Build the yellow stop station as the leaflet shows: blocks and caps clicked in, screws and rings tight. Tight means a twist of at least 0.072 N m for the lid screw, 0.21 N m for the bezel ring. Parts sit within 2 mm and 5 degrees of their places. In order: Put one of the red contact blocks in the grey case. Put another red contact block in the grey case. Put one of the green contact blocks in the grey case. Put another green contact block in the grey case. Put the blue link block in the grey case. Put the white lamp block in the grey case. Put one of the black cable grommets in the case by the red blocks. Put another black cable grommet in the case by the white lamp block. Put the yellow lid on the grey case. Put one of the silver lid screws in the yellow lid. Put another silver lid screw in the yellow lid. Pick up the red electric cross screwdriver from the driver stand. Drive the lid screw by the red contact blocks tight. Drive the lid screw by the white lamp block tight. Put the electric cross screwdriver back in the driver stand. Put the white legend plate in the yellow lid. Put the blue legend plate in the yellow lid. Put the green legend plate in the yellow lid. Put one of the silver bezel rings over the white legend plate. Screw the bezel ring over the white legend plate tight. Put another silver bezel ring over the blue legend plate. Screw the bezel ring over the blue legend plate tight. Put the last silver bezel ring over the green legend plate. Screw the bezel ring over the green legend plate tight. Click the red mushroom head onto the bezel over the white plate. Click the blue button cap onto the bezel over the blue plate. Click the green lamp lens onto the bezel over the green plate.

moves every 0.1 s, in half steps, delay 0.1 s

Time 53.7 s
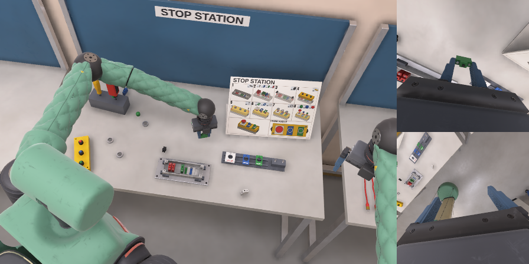C557 R612719356500600500581500441110e599720243 L511861475500600501592500538035e391764495

L448482404498416500500
L450484404500416500500e488514500
L452488404500418502500
L453502412498422502500
L461518429498434500500
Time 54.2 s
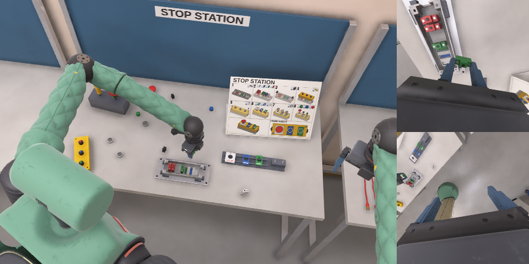C557 R612719356500600500581500441110e599720243 L499857449500600500539500592035e386769495

L473532453500456500500
L487538478500482500500
L495534493
L498528498
L498516500
